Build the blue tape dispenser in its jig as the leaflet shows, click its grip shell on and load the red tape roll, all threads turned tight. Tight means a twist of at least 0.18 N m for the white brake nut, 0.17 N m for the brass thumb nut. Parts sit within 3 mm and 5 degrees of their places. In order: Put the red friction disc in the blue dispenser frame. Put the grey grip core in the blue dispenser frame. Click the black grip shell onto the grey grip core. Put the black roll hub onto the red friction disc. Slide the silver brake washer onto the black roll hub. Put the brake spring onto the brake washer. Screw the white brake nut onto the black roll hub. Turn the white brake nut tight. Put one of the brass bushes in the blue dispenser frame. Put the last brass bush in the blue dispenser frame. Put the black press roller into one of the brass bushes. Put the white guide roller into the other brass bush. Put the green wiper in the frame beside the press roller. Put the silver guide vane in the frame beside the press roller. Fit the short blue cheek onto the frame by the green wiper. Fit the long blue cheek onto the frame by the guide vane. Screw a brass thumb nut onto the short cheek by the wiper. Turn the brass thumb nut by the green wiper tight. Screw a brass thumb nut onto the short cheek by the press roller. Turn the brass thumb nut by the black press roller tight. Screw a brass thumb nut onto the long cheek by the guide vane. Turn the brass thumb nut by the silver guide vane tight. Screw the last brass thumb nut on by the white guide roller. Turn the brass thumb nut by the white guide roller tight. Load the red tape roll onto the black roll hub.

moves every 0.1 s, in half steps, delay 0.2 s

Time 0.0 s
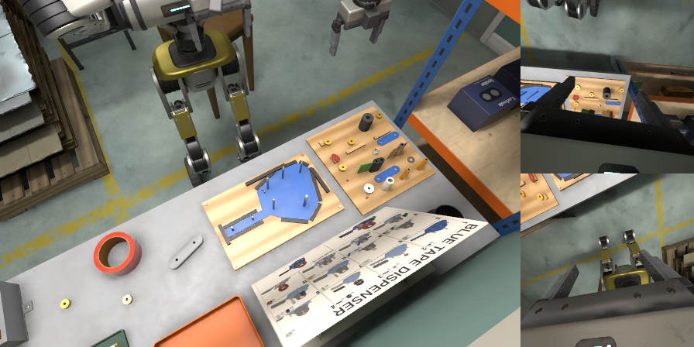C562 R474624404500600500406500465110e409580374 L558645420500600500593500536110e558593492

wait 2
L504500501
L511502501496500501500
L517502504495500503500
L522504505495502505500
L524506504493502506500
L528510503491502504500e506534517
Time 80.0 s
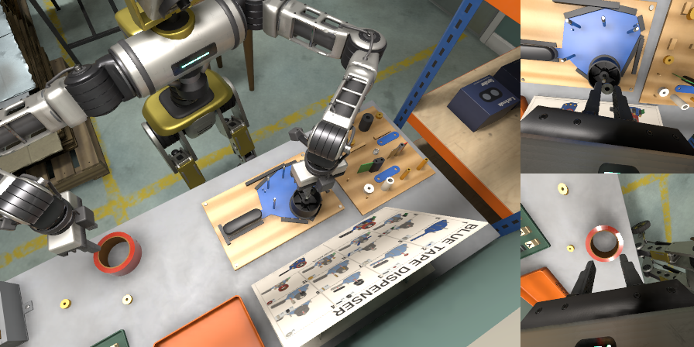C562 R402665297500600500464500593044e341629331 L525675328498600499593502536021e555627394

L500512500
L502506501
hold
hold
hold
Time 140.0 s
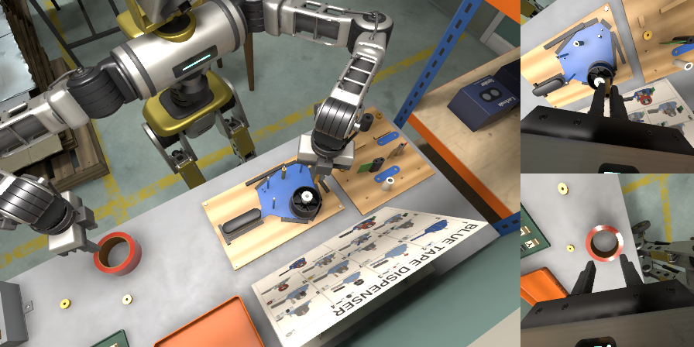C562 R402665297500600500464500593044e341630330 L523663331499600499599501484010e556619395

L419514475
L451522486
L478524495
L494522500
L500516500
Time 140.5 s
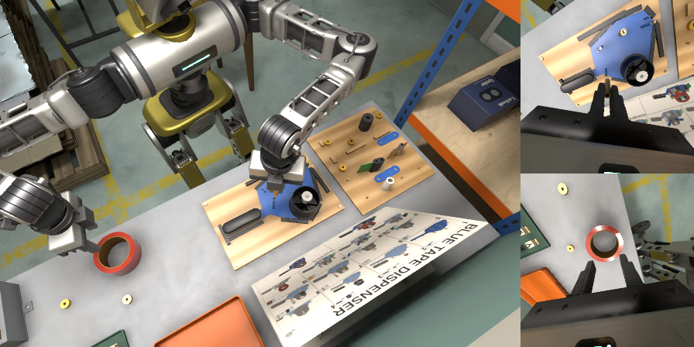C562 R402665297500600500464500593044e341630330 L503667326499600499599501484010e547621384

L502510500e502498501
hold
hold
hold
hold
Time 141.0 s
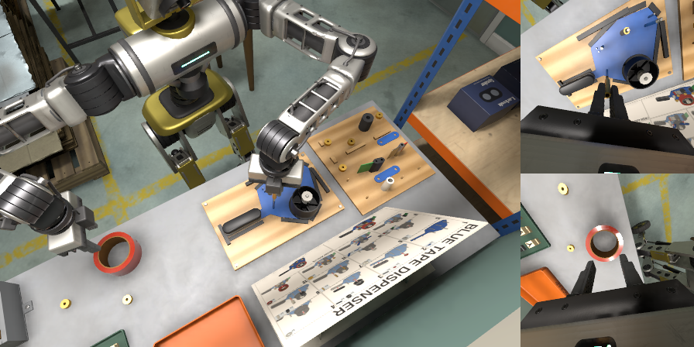C562 R402665297500600500464500593044e341628331 L503670326498600499599501484010e547621384

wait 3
L500502500
L500506498
L500508498
L500508500500500502500
L500508500
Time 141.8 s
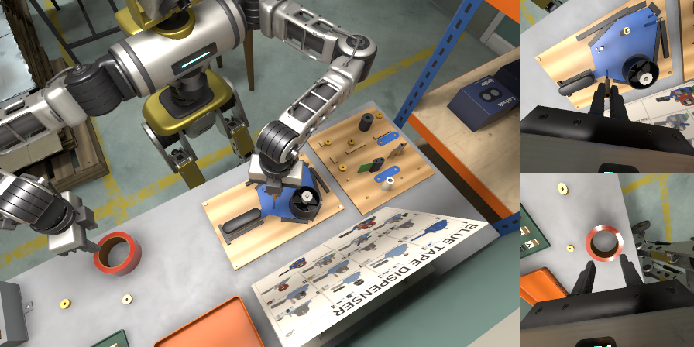C562 R402665297500600500464500593044e341628331 L503670325498600499599501484010e547622384

L500508500500500500500
L500508500
L500508500
L500506500
hold
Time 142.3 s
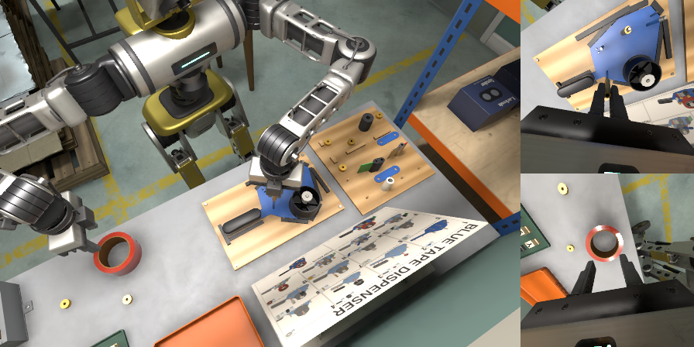C562 R402665297500600500464500593044e341628331 L503673325498600500599502484010e547623384

hold
hold
L500510500
L500518500
L500514500
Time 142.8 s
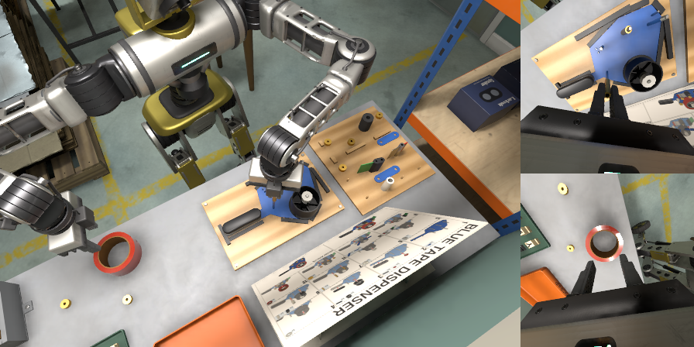C562 R402665297500600500464500593044e341628331 L503673325498600499599502484010e547623384

hold
hold
L500498500
L500490500
L500486500
hold
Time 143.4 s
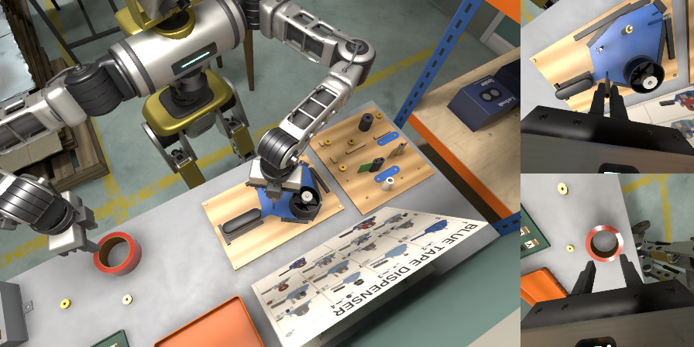C562 R402665297500600500464500593044e341628331 L503674325498600500599502484010e547624384

L500508500
L500518498
L500514500
hold
hold
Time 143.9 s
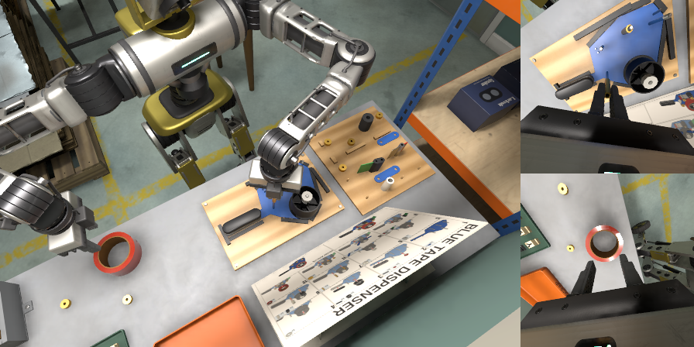C562 R402665297500600500464500593044e341628331 L503675325498600499599502484010e547625384

L500498502
L500490502
L500486500
L500492500
L500508500
L500518500
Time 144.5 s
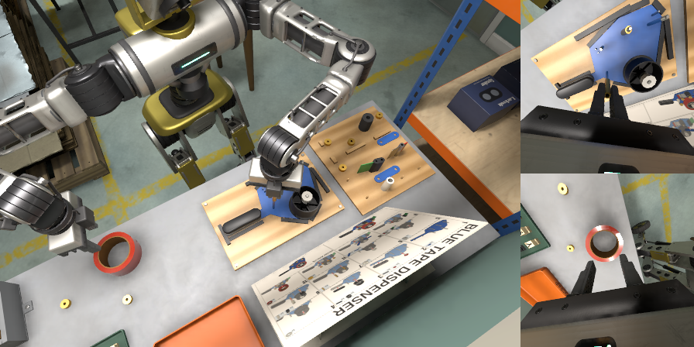C562 R402665297500600500464500593044e341628331 L503673326498600500599502484010e547624384

L500514500
hold
hold
L500498500
L500490500
L498486499
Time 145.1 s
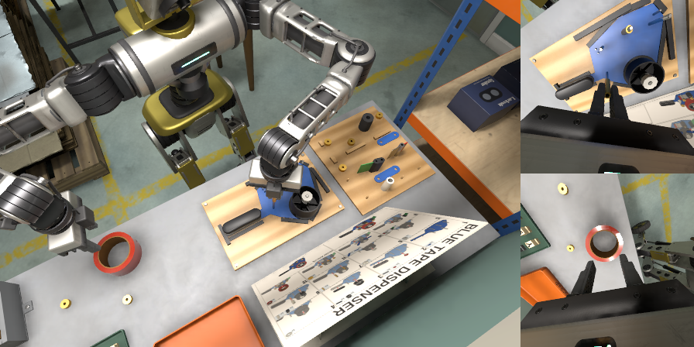C562 R402665297500600500464500593044e341628331 L503675326498600499599502484010e547625384

hold
L500508500
L500518500
L500514500
L500506500
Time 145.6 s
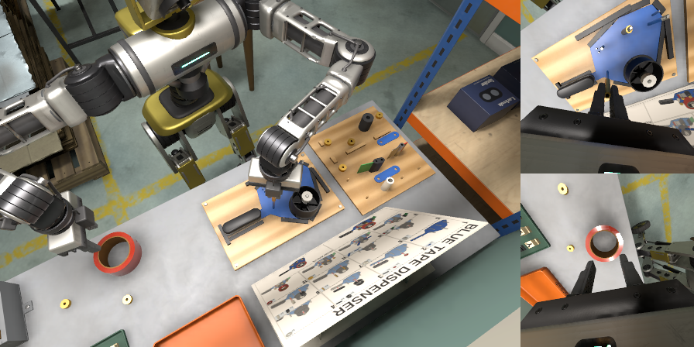C562 R402665297500600500464500593044e341628331 L503674325498600500599502484010e547624383

hold
hold
L500514500
L500530500
L500544500e500512500
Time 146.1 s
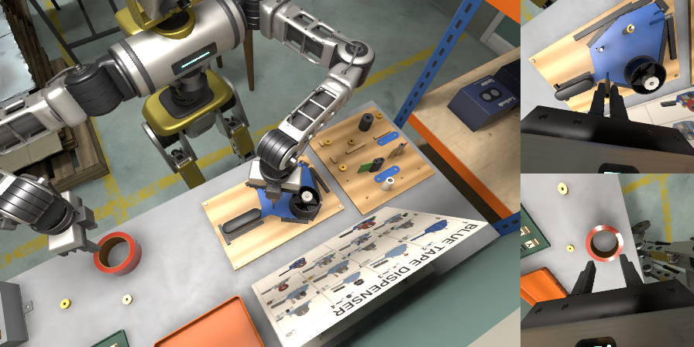C562 R402665297500600500464500593044e341628331 L503676325498600499599502484010e547626384

L500548500e500518502
L500538500e498520499
L500528500
L498516500
hold
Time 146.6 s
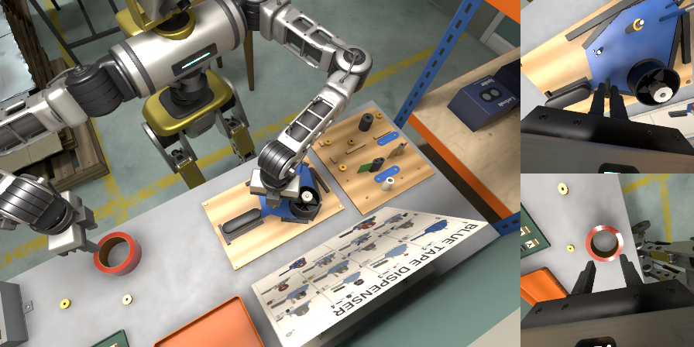C562 R402665297500600500464500593044e341629331 L503687325498600500599502484010e547631384

hold
L500500500500500500537
hold
hold
hold
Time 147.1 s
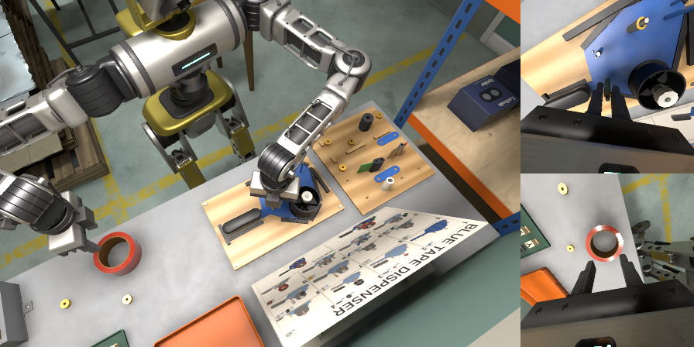C562 R402665297500600500464500593044e341629331 L503688325498600499599502484046e547631384

L500496500
L500478500
L505458503
L522442521
L543436541
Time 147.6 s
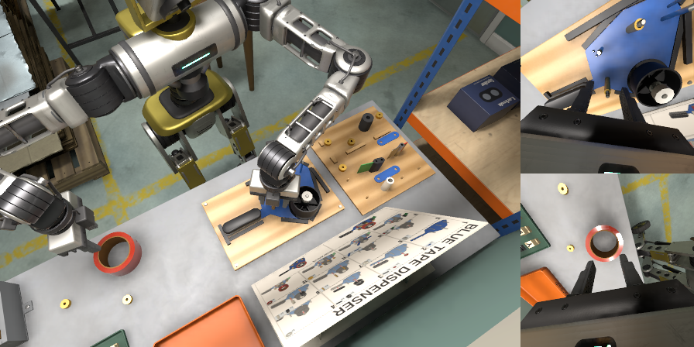C562 R402665297500600500464500593044e341629331 L503684326498600499599502484047e547629384

L565458560
L578486573e558490584
L584498578502500500500e553494594
L584500578e545498598
L582500578
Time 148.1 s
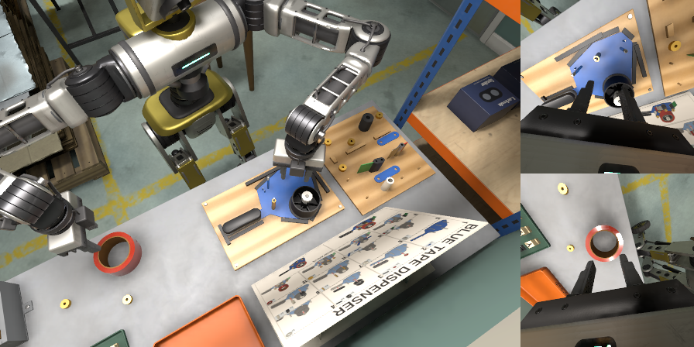C562 R402665297500600500464500593044e341629331 L521674342498600499599502484047e561624404

L582500578
L584500578501500498500
L584502578
L584502578
L582500578
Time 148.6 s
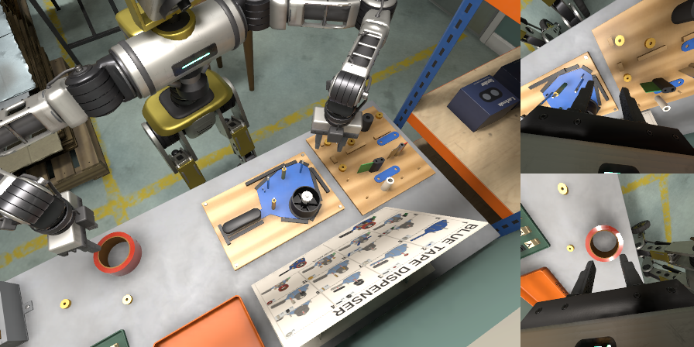C562 R402665297500600500464500593044e341629331 L545674364499600499599501484047e568625433

L582500578
L584500578
L581504576
L573510570501500498500
L552522549
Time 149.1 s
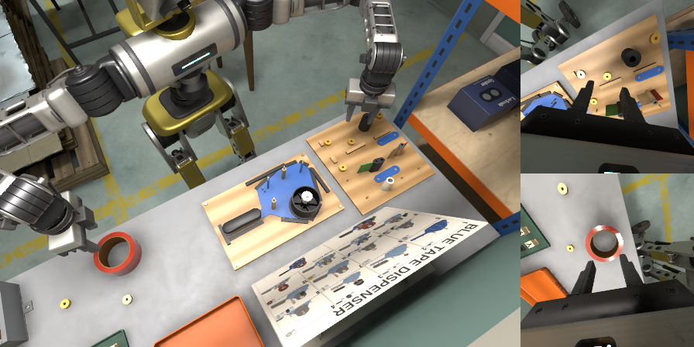C562 R402665297500600500464500593044e341629331 L567675386499600500599501484047e565625458

L527532524
L510530508
L502524501
L500516500
L500508500
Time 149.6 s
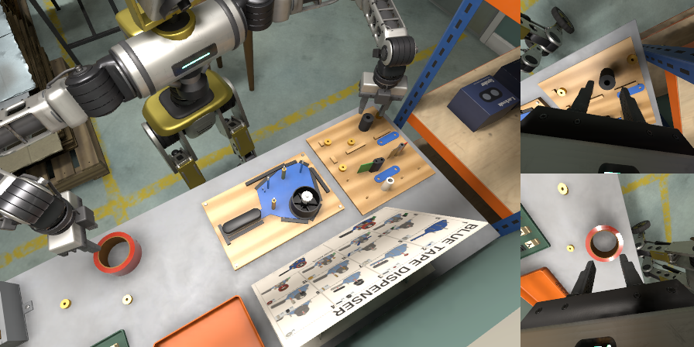C562 R402665297500600500464500593044e341629331 L575682393500600500599500484047e562626464

L500504500
hold
hold
hold
L500520500
L498540499
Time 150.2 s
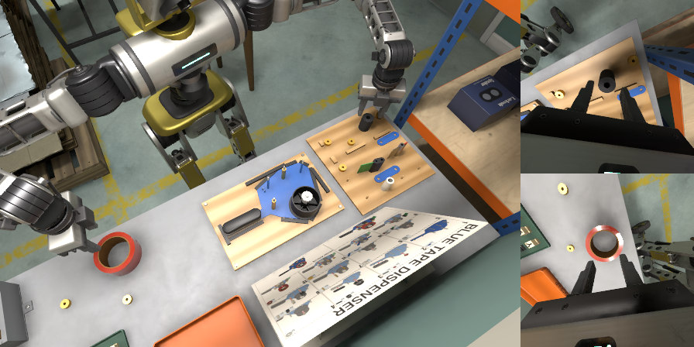C562 R402665297500600500464500593044e341629331 L575683393500600500599500484047e562627464

L500544498e503498497
L500536500e501496498
L500518500e500500500
Le499504502
L500500500
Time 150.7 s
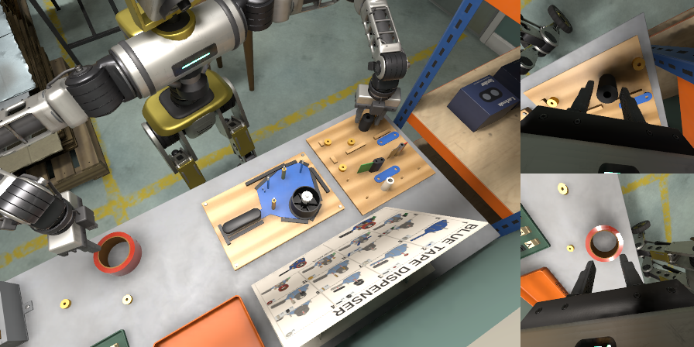C562 R402665297500600500464500593044e341629331 L575692393500600500599500484047e563627463

hold
L500500500500500500480
hold
hold
hold
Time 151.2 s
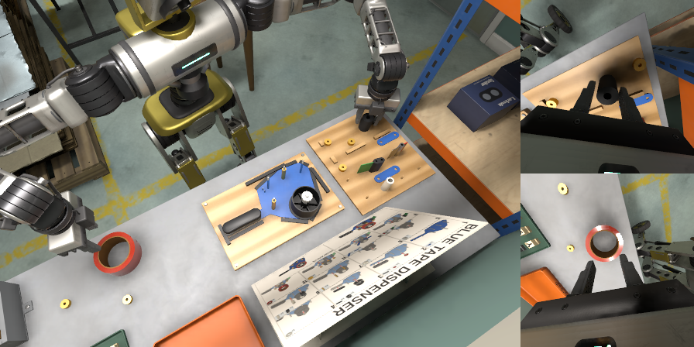C562 R402665297500600500464500593044e341629331 L575692393500600500599500484030e563627463

L500496500
L500478500500500500496
L500454500
L500422500
L495400497
L473402482500506500500
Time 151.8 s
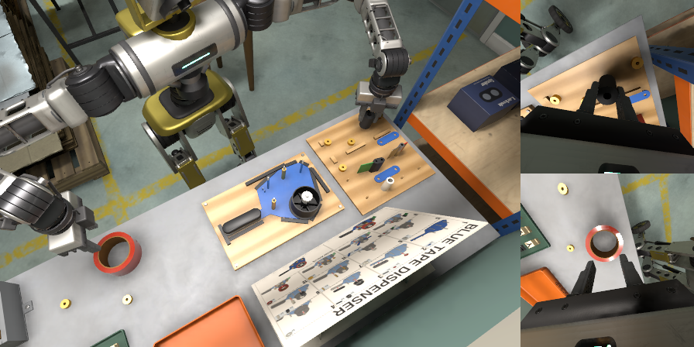C562 R402665297500600500464500593044e341629331 L575685393500600500599500484031e562626464

L448420464500512502500
L425454447500518502500
L410486436500520500500e518490434
L402500432500522500500e518488423
L402500432499526502500
